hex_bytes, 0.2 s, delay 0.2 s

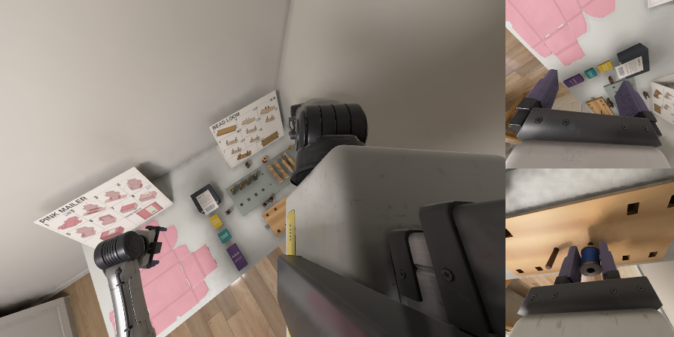R 265 907 173, 0 100 0, 82 0 57, 31. L -337 646 -37, 0 100 0, 7 0 100, 94. Base. Head -86 69. Camera 974, 0 93 36, 100 0 0

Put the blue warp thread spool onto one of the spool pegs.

7FD7FE841800800800FE4800800800800800800000800800800800800
